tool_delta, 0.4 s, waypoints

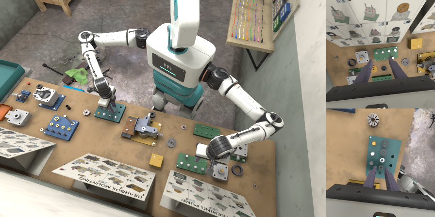R -299 1021 542, 0 100 0, 26 0 96, 31. L 215 878 183, 0 100 0, -96 0 27, 60. Base. Camera 1090, 2 88 47, 100 -2 0

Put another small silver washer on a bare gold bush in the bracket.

R500501526 L500500500500500500500 B500500500
